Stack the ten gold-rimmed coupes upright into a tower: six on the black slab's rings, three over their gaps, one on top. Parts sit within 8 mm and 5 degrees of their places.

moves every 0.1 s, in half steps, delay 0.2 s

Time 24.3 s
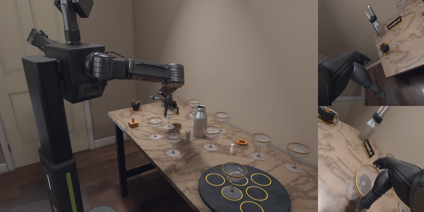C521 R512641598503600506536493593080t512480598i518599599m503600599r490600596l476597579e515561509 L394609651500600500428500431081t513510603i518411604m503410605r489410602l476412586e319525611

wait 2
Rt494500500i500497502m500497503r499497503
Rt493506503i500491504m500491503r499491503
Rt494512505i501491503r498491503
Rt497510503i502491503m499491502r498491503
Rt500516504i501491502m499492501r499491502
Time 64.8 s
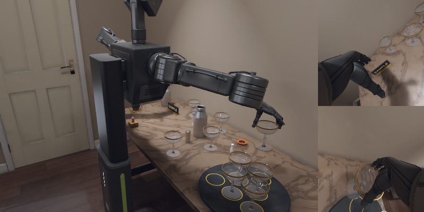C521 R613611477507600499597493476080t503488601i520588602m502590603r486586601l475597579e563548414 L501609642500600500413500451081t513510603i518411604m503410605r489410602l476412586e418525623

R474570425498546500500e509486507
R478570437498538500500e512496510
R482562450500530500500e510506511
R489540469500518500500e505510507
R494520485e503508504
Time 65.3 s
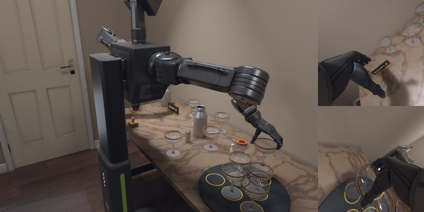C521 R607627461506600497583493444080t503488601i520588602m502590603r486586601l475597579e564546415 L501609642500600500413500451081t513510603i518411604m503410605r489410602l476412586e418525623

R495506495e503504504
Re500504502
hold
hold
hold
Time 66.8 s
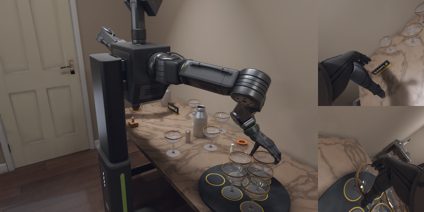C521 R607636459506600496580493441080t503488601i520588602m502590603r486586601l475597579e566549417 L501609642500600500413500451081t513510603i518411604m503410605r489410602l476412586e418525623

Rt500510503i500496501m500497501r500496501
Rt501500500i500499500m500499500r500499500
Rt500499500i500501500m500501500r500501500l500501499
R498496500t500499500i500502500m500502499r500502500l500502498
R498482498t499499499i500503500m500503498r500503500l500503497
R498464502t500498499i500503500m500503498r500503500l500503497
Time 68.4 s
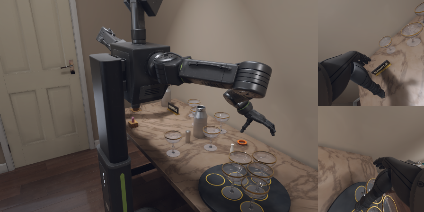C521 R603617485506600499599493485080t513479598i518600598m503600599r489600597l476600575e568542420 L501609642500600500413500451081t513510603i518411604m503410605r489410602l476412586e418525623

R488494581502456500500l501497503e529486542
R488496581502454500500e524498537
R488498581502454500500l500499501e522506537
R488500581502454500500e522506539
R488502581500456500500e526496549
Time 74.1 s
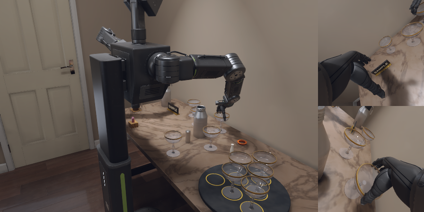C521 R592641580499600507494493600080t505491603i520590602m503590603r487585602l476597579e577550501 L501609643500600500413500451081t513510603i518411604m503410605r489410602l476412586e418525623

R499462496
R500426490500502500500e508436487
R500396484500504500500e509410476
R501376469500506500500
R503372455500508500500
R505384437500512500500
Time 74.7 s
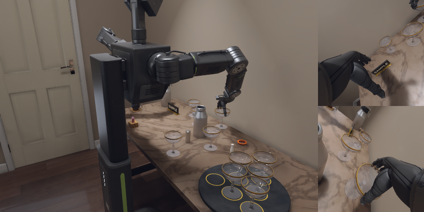C521 R592628578500600507495493600080t505491603i520590602m503591603r487585602l476597579e578535497 L501609643500600500413500451081t513510603i518411604m503410605r489410602l476412586e418524623

R505400426500514500500
R505428428500514502500e496430434
R505454441500512502500e499460443
R504476463e503484465
Re502496486
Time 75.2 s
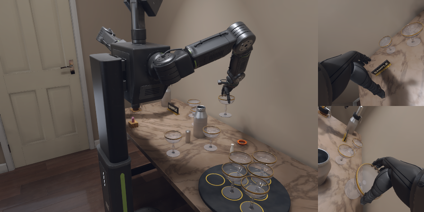C521 R594607565501600508504492600080t505491603i520590602m503591603r487585602l476597579e578516483 L501609643500600500413500451081t513510603i518411604m503410605r489410602l476412586e418525623

R499496494
R497498496498500500500
hold
hold
B499500499
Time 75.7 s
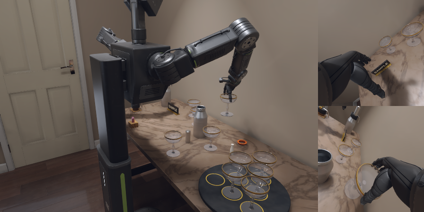C521 R594605562500600507507493600080t505491603i520590602m503591603r487585602l476597579e577515481 L501609643500600500413500451081t513510603i518411604m503410605r489410602l476412586e418525623

B493497494
B481492483
B467486471
B456482462
B448480456
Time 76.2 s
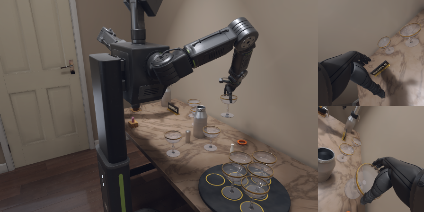C521 R592606551500600506511494599080t505491603i520590602m503591603r487585602l476597579e571514469 L503610636499600499410499455081t513510603i518411604m503410605r489410602l476412586e418524618

B445479453
B446479453
R501502508500500500500 B451480457
B459484464
B470488474
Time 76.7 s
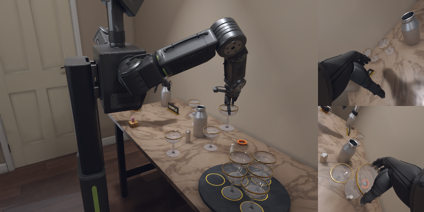C521 R578604508502600507526493596080t505491603i520590602m503591603r487585602l476597579e544515430 L503609606500600500405500470081t513510603i518411604m503410605r489410602l476412586e418525603

B484494486
hold
hold
hold
hold
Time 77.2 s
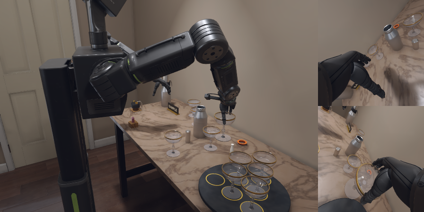C521 R571605493502600507533493594080t505491603i520590602m503591603r487585602l476597579e534515420 L503609595500600500403500476081t513510603i518411604m503410605r489410602l476412586e417525598

hold
hold
hold
hold
hold
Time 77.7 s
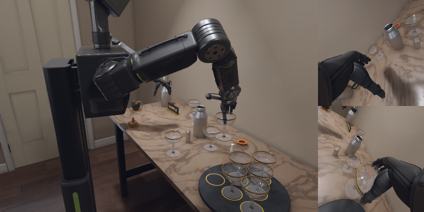C521 R571605493502600507533493594080t505491603i520590602m503591603r487585602l476597579e534515420 L502609595500600500403500476081t513510603i518411604m503410605r489410602l476412586e417524598

R490498489510504497500
R478494477521506493500
R463492459527512492500
R455492446525518494500
R447492433514520498500e477504415
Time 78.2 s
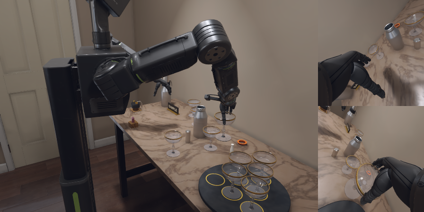C521 R569604491506599516535483592080t505491603i520590602m503591603r487585602l476597579e534517411 L503609595500600500403500476081t513510603i518411604m503410605r489410602l476412586e417524598

R444492426504522499500e471500413
R449494417492524501500e464504410
R458500407486524504500e460512407
R469504404483522509500e458518413
R480508408483520511500e460518425
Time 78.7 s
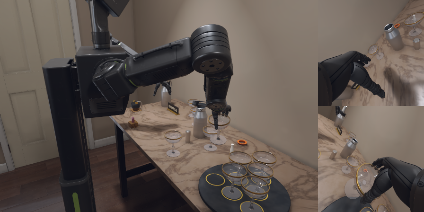C521 R559603477510598519549479584080t505491603i520590602m503590603r487585602l476597579e527519390 L503609595500600500403500476081t513510603i518411604m503410605r489410602l476412586e417525598

R489506425485512510500e468514446
R494506446487506510500e477508467
R497502470e488502486
Re495500495
R499498496498500500500
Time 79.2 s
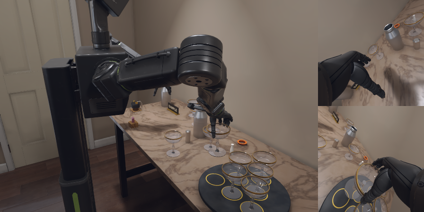C521 R556605459504600507559492580080t505491603i520590602m503591603r487585602l476597579e520522378 L503609595500600500403500476081t513510603i518411604m503410605r489410602l476412586e417525598

hold
hold
R490508503e503520493
R483522509e506546489
R481550507e510572484
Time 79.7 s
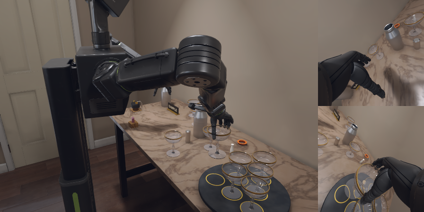C521 R556605459504600506559493580080t505491603i520590602m503591603r487585602l476597579e520523378 L503609595500600500403500476081t513510603i518411604m503410605r489410602l476412586e417525598

R484574502e510592486
R495590493500500500500e506598487
R504594487e503594491
R510582484e500574498 Le500504500
R508564487e500550500
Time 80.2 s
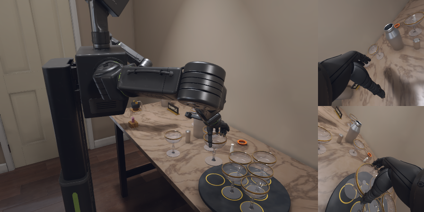C521 R553619460504600506559493580080t505491603i520590602m503591603r487585602l476597579e522541375 L503609595500600500403500476081t513510603i518411604m503410605r489410602l476412586e417525598

R505538491
R501520494
hold
L498498498
hold
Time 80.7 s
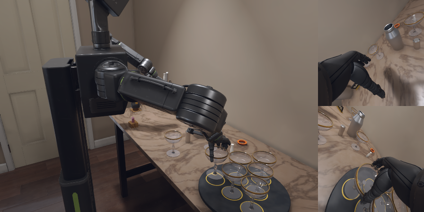C521 R555630458504600506559493580080t505491603i520590602m503591603r487585602l476597579e522548375 L503609595500600500403500476081t513510603i518411604m503410605r489410602l476412586e417525598

hold
R498502502502500500500
R501510504
R501518504502500502500
R498522502502500502500
R498524500
R498522498
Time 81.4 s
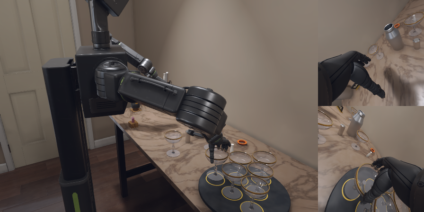C521 R555632459503600507559492580080t505491603i520590602m503591603r487585602l476597579e523550376 L503609595500600500403500476081t513510603i518411604m503410605r489410602l476412586e417525598

R498518498
R498512498
hold
R498502498
hold
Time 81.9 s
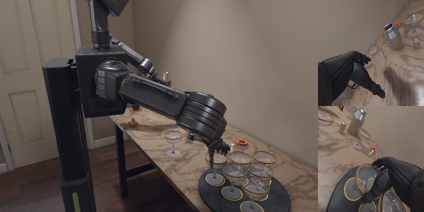C521 R555636459503600507559492580080t505491603i520590602m503591603r487585602l476597579e523553377 L503609595500600500403500476081t513510603i518411604m503410605r489410602l476412586e417525598

hold
Rt500511502i500496501m500496500r500496501
Rt500499500i500500501m500500501r500500501
Ri500501499m500501499r500501500l500501499
R498498498t500499500i500501499m500502499r500501500l500502498
R498488498t500499500i500502498m500502498r500502500l500503497
R498470500t500499500i500503498m500503498r500503500l500503497
R489446510500498500500t503492496i499511494m500509495r501508497l499505495
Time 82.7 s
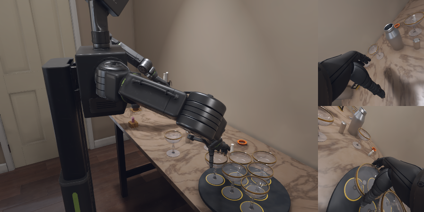C521 R555636459503600507559492580080t505488602i520592601m503593601r487588602l476599577e523553377 L503609595500600500403500476081t513510603i518411604m503410605r489410602l476412586e417525598

R478428526500494500500t503490495r501512494l499503497
R459426553500488500500t505493496i498507496m500505498r502510495l500501499e519456519
R445438575500484500500t504497498i499501500m501500501r502505497l501498502e530468540
R435460591500480500500t506499500i499498502m501498503l501497503e541484558
R430478600500478500500t503500500i499497503l501497503
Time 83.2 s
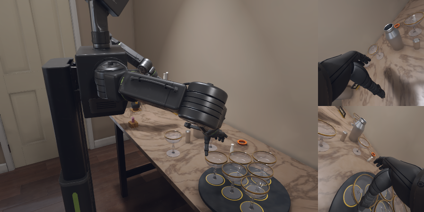C521 R548622469503600507553492584080t511479598i518603596m503601598r489600596l475601575e525545379 L503609595500600500403500476081t513510603i518411604m503410605r489410602l476412586e417525598

R429492602500478500500i500497502m500499501l501497503
R427500602500478500500i500498501l501497503
R426506600500478500500l500498502
R426512600500478498500e536526604
R426520600502478500500e529530609
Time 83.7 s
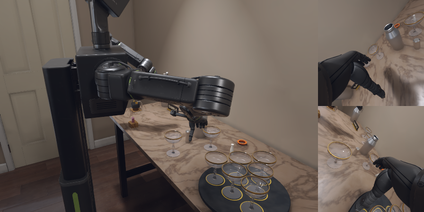C521 R533621491502600506539493592080t513479598i518599598m503600600r490600596l476597579e535548397 L503609595500600500403500476081t513510603i518411604m503410605r489410602l476412586e417525598

R428526598502480500500
R431536593502480500500
R436542587500482500500
R448542571500484500500
R461538550502488500500
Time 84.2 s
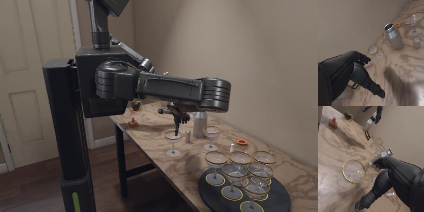C521 R519627511501600506525493597080t513479598i518599598m503600599r490600596l476597579e539556420 L503609595500600500403500476081t513510603i518411604m503410605r489410602l476412586e417525598

R478526528
R490514512
hold
R498500498
hold
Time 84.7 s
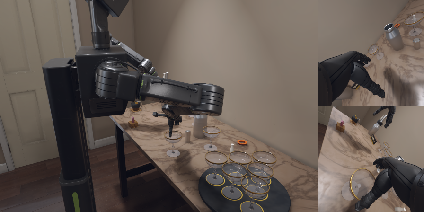C521 R514633518501600507520493598080t513479598i518599598m503600599r490600596l476597579e538562428 L503609595500600500403500476081t513510603i518411604m503410605r489410602l476412586e417525598

hold
R500514498
R502528500e497512507
R500538500
R500538500
R500528498
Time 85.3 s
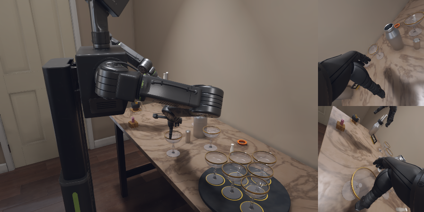C521 R514637518501600507520493598080t513479598i518599598m503600599r490600596l476597579e537564429 L503609595500600500403500476081t513510603i518411604m503410605r489410602l476412586e417525598

R499518496
R497508496
hold
hold
hold
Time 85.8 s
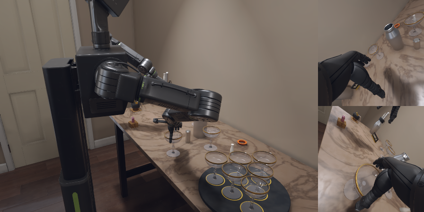C521 R514641518501600507520493598080t513479598i518599598m503600599r490600596l476597579e536567429 L503609595500600500403500476081t513510603i518411604m503410605r489410602l476412586e417525598

Rt493501501i500497503m500494503r499494503
Rt494510504i501491503m500491502r499491503
Rt493512504i502491503m499491502r498491503
Rt498515504i501491503m499492502r498491503
Rt500520505i500491502m499493502r499491502
Rt497519504i500491502r500491502
Rm500492501r500491502
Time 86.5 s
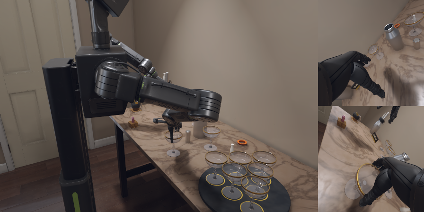C521 R514641518501600507520493598080t506490602i519590602m503591602r487589600l476597579e536567429 L503609595500600500403500476081t513510603i518411604m503410605r489410602l476412586e417525598

hold
Rt499519504r500491501
Rt501519504
Rm500493501
hold
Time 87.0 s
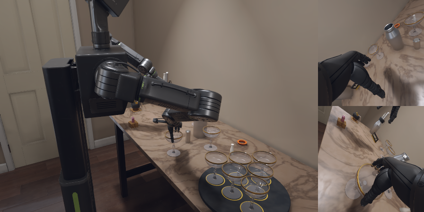C521 R514641519501600507520493598080t504489602i520589602m502591603r487587601l476597579e536567429 L503609595500600500403500476081t513510603i518411604m503410605r489410602l476412586e417525598

hold
R500486498
R500466498
R503434493
R504406489500504498500
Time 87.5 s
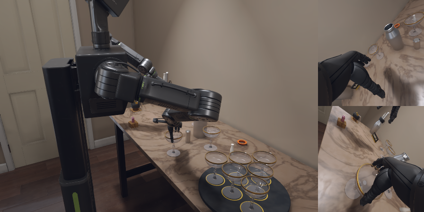C521 R515639518501600507520493598080t505490602i520589602m502591603r487587601l476597579e537566429 L503609595500600500403500476081t513510603i518411604m503410605r489410602l476412586e417525598

R513386478500508498500e517412479
R519380467500512500500e515404463
R533384450500520500500e509408442
R543394437500524500500e499416429
R555408421500530500500
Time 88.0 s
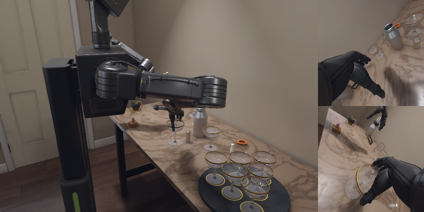C521 R517619515502600507525493596080t505490602i520589602m502591603r487587601l476597579e540549422 L503609595500600500403500476081t513510603i518411604m503410605r489410602l476412586e417525598

R561424412500534500500
R568442403500538500500
R573454398498540500500
R575466396498542500500e463476400
R577474393498542500500e457480405
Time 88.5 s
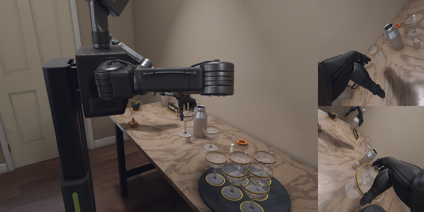C521 R530601497503600507548492587080t505490602i520589602m502591603r487587601l476597579e536538401 L503609595500600500403500476081t513510603i518411604m503410605r489410602l476412586e417525598

R579480393500542500500e452488410
R579484393500542500500e451496414
R579490391500544500500e450502421
R578492389500544500500e449504429
R578496389498544498500e452506438
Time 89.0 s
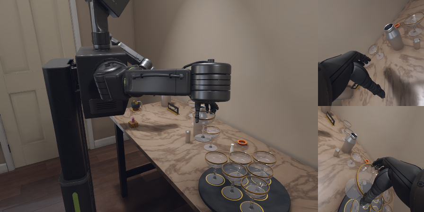C521 R549596472505600505575493566080t505490602i520589602m502591603r487587601l476597579e526535381 L503609595500600500403500476081t513510603i518411604m503410605r489410602l476412586e417525598

R577498391498542498500e456508448
R577500391498542498500e459510454
R577506391500542500500e464510465
R575514394500542500500
R570522400500540500500
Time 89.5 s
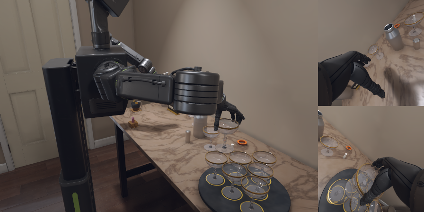C521 R565596451506600503591493542080t505490602i520589602m502591603r487587601l476597579e516537369 L503609595500600500403500476081t513510603i518411604m503410605r489410602l476412586e417525598

R558526416498534498500
R543528437498526498500
R527520462498516498500
R511512480
R503502493
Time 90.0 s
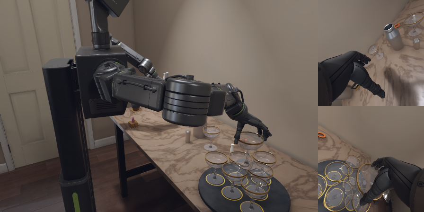C521 R578601433506600502598493517080t505490602i520589602m502591603r487587601l476597579e513540366 L503609595500600500403500476081t513510603i518411604m503410605r489410602l476412586e417525598

hold
hold
R500510498
R501520496502500500500
R501526496
R500524498
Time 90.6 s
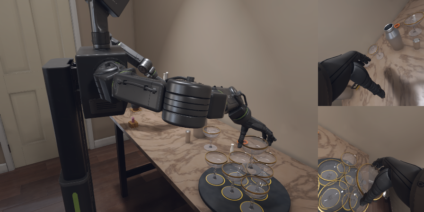C521 R580603431507600501599493515080t505490602i520589602m502591603r487587601l476597579e513541366 L503609595500600500403500476081t513510603i518411604m503410605r489410602l476412586e417525598

R498518500
R498512500
hold
hold
hold
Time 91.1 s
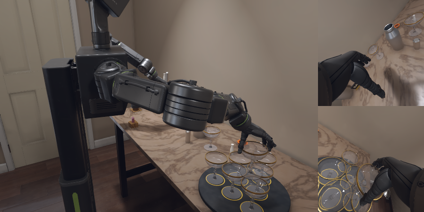C521 R580608431507600502599493515080t505490602i520589602m502591603r487587601l476597579e514542366 L503609595500600500403500476081t513510603i518411604m503410605r489410602l476412586e417525598

R498498498t499514503i500494501m500495501r500494501
Rt500505501i500498500m500498500r500498500
Rt500499500i500501500m500501500r500501500
R498494498t500499499i500502499m500502499r500502500l500501499
R498480498t500499499i500502499m500502499r500502500l500502498
R496462503t500498498i500503498m500503498r500502500l500503497
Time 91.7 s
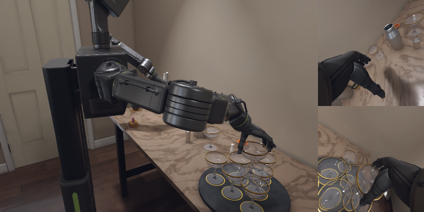C521 R580608431507600502599493515080t506487601i520590602m502592602r487588600l476597579e514542366 L503609595500600500403500476081t513510603i518411604m503410605r489410602l476412586e417525598

R494440525500494500500t500496498i500504498m500504498r500503500l499503497e507474509
R490428552500488500500t502493497i499506498r501506499l500501499
R487438587500480500500t504494498i499505498m501503499r501509496l501499501
R483462614500474500500i499503499m501503499r502509496l501497503
R479490631500470500500t503498500i499502500r501505497e564482573
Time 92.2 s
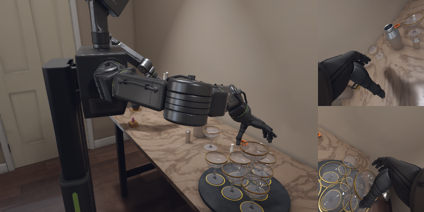C521 R579598436507600502598493519080t507483599i519596599m502596600r488593600l475600576e516538368 L503609595500600500403500476081t513510603i518411604m503410605r489410602l476412586e417525598

R478510635500470500500t502499500r501502499
R478524635500470500500i499501500m500501500
R478532633500470500500t502500499
R477538631502470500500e556516601
R477544629502470500500e548516600
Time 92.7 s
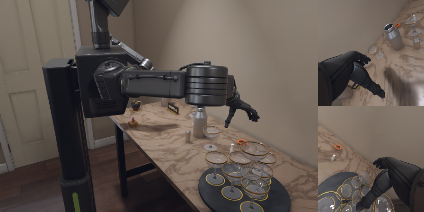C521 R575598465506600502591494540080t511480598i518599599m503599599r489600596l476597579e530536386 L503609595500600500403500476081t513510603i518411604m503410605r489410602l476412586e417525598

R479548627502470500500
R481552626502470500500
R480554624502472500500
R480558622502472498500e519538612
R482564620502472498500
